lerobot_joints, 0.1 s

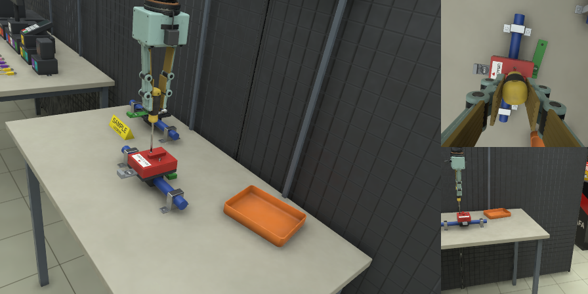R joints 30 51 58 0 71 -120, 891 -493 269, 0 0 -100, 100 1 0, 32. Torso joints 157. Base. Camera 367 -1287 651, 63 62 -47, 75 -65 16
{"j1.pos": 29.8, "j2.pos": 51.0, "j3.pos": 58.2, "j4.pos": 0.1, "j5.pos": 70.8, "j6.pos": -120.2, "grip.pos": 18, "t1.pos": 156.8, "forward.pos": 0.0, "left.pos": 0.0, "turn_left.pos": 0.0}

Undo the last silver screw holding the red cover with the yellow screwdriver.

{"j1.pos": 29.8, "j2.pos": 51.1, "j3.pos": 58.3, "j4.pos": 0.1, "j5.pos": 70.6, "j6.pos": -141.7, "grip.pos": 0, "t1.pos": 156.7, "forward.pos": 0.0, "left.pos": 0.0, "turn_left.pos": 0.0}
